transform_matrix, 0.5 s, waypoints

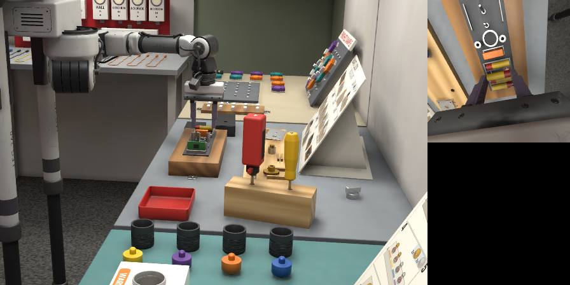R 546 256 940, 1 1 -100, -100 0 -1, 47. Base. Camera 719 -1506 1405, -8 96 -28, 100 9 2
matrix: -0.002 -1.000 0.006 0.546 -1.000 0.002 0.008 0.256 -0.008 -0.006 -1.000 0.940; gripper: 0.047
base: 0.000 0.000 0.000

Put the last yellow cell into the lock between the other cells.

matrix: -0.010 -1.000 0.006 0.546 -1.000 0.011 0.008 0.256 -0.008 -0.006 -1.000 0.927; gripper: 0.037
